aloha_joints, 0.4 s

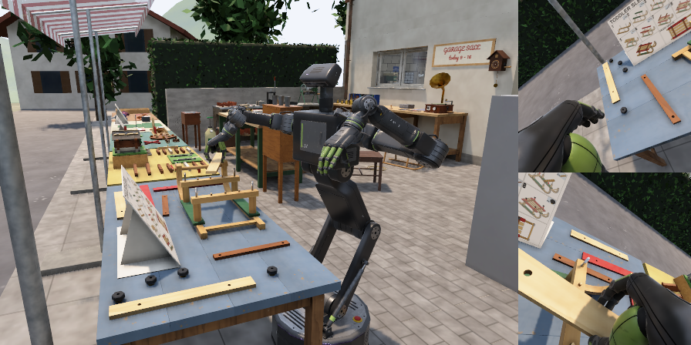R joints 106 67 -99 129 61 -96 96, 431 -311 221, 1 -2 -100, 79 -61 2, 39, tips 14 17 124, 24 71 125, 7 71 125, -10 43 56, -22 42 51. L joints 18 83 16 121 86 -89 26, 383 384 311, 0 0 -100, -100 9 0, 96, tips 15 12 123, 21 -106 124, 4 -106 125, -13 -107 122, -28 -104 102. Torso joints 453. Base. Camera 1252 1145 592, -58 -78 -25, -80 60 0
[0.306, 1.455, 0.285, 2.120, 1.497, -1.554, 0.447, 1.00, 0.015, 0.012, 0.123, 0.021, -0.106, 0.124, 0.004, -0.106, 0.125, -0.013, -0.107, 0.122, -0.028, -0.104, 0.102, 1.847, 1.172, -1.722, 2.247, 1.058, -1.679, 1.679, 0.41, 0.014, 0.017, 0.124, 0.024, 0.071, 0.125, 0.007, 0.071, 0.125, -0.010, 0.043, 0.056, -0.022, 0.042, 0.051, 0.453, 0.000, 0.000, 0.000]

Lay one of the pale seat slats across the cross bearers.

[0.303, 1.449, 0.290, 2.122, 1.493, -1.559, 0.446, 1.00, 0.015, 0.012, 0.123, 0.021, -0.106, 0.124, 0.004, -0.106, 0.125, -0.013, -0.107, 0.122, -0.028, -0.104, 0.102, 1.804, 0.958, -1.682, 2.262, 1.067, -1.615, 1.664, 0.26, 0.019, 0.061, 0.108, 0.021, 0.049, 0.118, 0.005, 0.050, 0.117, -0.010, 0.043, 0.056, -0.021, 0.042, 0.051, 0.454, 0.000, 0.000, 0.000]
